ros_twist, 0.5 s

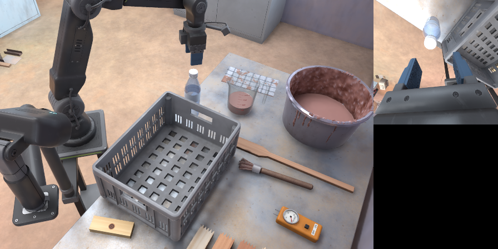R 426 93 298, 0 0 -100, 0 -100 0, 62. Camera 176 -787 955, 17 65 -74, 97 -23 2

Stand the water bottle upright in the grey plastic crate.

twist: {linear: {x: 0.004, y: 0.012, z: -0.049}, angular: {x: 0.00, y: 0.00, z: 0.00}}
gripper: {position: 0.062}
